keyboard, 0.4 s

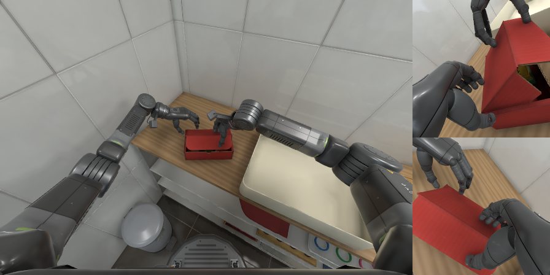R 50 514 430, -22 97 -11, -14 8 99, 70, tips 15 4 124, 21 89 126, 4 89 125, -13 90 121, -28 91 109. L -78 554 511, 32 95 1, -91 31 -26, 56, tips 15 -11 124, 21 -82 126, 4 -82 125, -12 -81 122, -27 -82 109. Base. Head 0 50. Camera 1451, 0 77 64, 100 0 0

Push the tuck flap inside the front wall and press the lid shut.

R> d1 L> a2 f20 w14 i2 e1 j7 z4 thumb 0 1 0 little 0 -1 0
